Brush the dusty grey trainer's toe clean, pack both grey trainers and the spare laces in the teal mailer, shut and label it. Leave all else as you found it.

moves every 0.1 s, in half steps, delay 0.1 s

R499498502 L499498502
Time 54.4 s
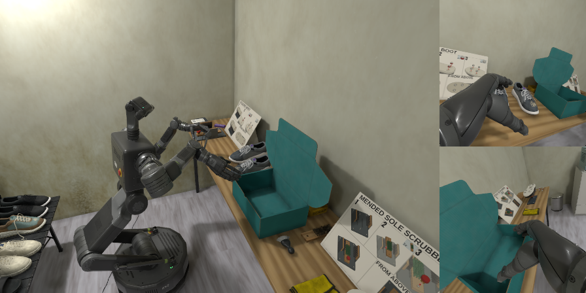C529 R516668508576555535542500409096t515488623i521606624m504606625r487607622l472604602e441640442 L466686633551547428415541466096t515512623i521394624m504394625r487393622l472396602e370734654

R497492501 L497494501
R496480500e499486497 L497480501e490476510
R496464500501500498500e503472495 L496464500501500498500e481454512
R496452500e506464494 L496452500e480440511
R496446500e506462497 L496448500e485438510
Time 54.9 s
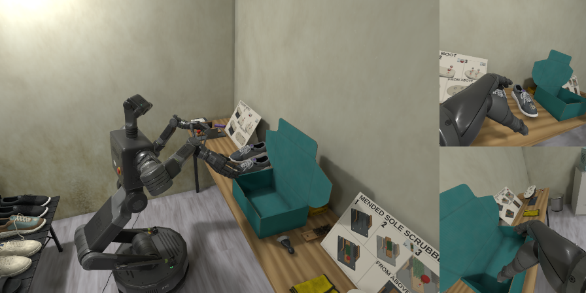C529 R516663508576554535542500409096t515488623i521606624m504606625r487607622l472604602e440637442 L466680633551547428415541467096t515512623i521394624m504394625r487393622l472396602e369728656

R497446501e506460497 L499446502e489438507
R499452502e508460498 L498452503e488442505
R501456503e508462498 L499458502e488448500
R500458504e507462500 L499460502e489450498
R498458503e507462500 L499460502e489450498
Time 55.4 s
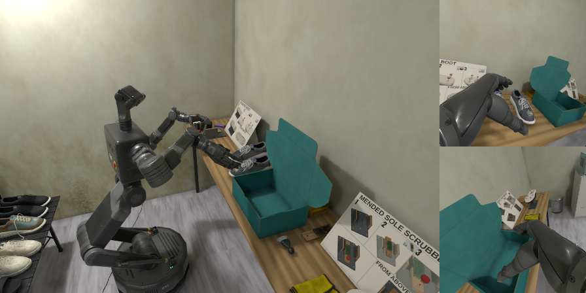C529 R516650507576554535542500409096t515488623i521606624m504606625r487607622l472604602e442627441 L466667632551547428415541467096t515512623i521394624m504394625r487393622l472396602e366713658

R499458502e505460499 L501460503e490450501
R501456503e504460500 L500460504e490450501
R501458503e504460500 L498460503e490452501
R500460504e504460500 L499462502e491452499
R501466503e504458500 L501466503e489454498
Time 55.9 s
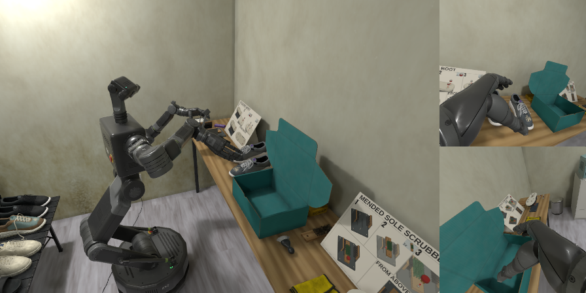C529 R516639508576554535542500409096t515488623i521606624m504606625r487607622l472604602e444616441 L466656632551547428415541467096t515512623i521394624m504394625r487393622l472396602e363699658

R501476503e504464500 L501478503499500502500e487460499
R499488502499500502500 Le490476501
R498498503
hold
hold
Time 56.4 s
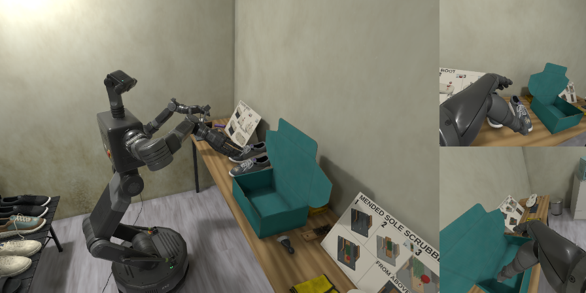C529 R516636508576555535542500409096t515488623i521606624m504606625r487607622l472604602e445609441 L466653633551547428415540466096t515512623i521394624m504394625r487393622l472396602e361691658

hold
hold
R498498503
R498504508503498502500
R495514516509494508500e499506497
R492524525515492514500e501506498
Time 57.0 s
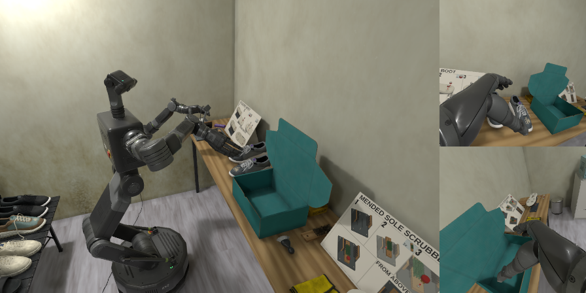C529 R516637509575555537543503410096t515488623i521606624m504606625r487607622l472604602e445609441 L466653633551547428415540466096t515512623i521394624m504394625r487393622l472396602e361691658

R487530534520490517500e504512498
R482536543526488522500e505518496
R477540551532486525500e505518496
R470544564537484531500e508520498
R461542572544484535500e507524495
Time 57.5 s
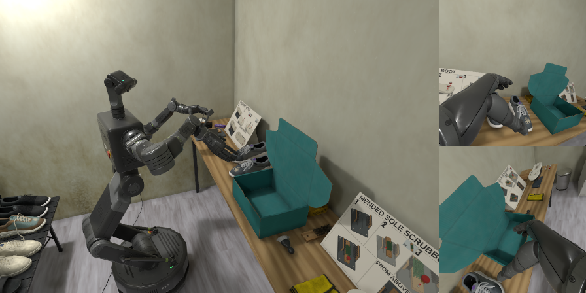C529 R511647520559557558549532419096t515488623i521606624m504606625r487607622l472604602e446613441 L466653633551547428415540466096t515512623i521394624m504394625r487393622l472396602e361691658

R453536581551484539500e507526495
R443524590557484545500e509528496
R436512595562484548500e510530499
R432494597567486553500e513534501
R429476598572490558500e514540499
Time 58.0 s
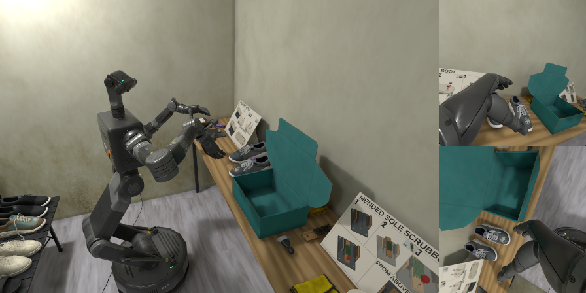C529 R494653547527531591530587461096t515488623i521606624m504606625r487607622l472604602e450622440 L466653633551547428415540466096t515512623i521394624m504394625r487393622l472396602e361691658

R430456593575492562500e516540505
R436436586577496566500e515534506
R450418575579500571500
R465404561579504576500
R483400546577506579500 L499498502
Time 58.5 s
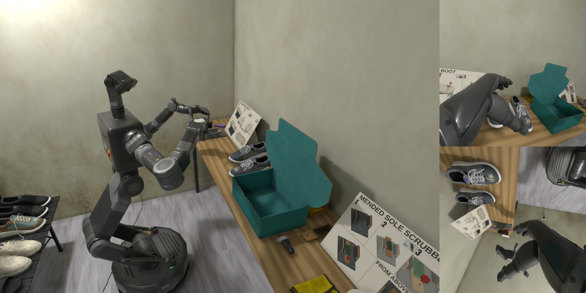C529 R480636566522482596477594523096t515488623i521606624m504606625r487607622l472604602e453630441 L466653633551547428415540466096t515512623i521394624m504394625r487393622l472396602e361691658

R504400533573510582500
R526408520569512584500
R541420510566514589500
R557442501560516592500
R565464496552516593500e523534525
